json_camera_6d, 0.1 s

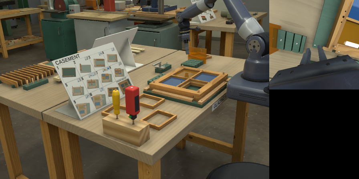R 339 -241 1923, 17 95 26, -10 28 -95, 26. Base. Camera 642, -4 -93 -38
{"arm": {"position": [0.339, -0.241, 1.923], "rotation": [0.980, -0.137, -0.146, -0.103, 0.281, -0.954], "gripper": 0.026}, "base": [0.000, 0.000, 0.000]}

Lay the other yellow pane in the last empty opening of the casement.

{"arm": {"position": [0.370, -0.268, 1.972], "rotation": [0.952, -0.032, -0.304, -0.277, 0.328, -0.903], "gripper": 0.026}, "base": [0.000, 0.000, 0.000]}
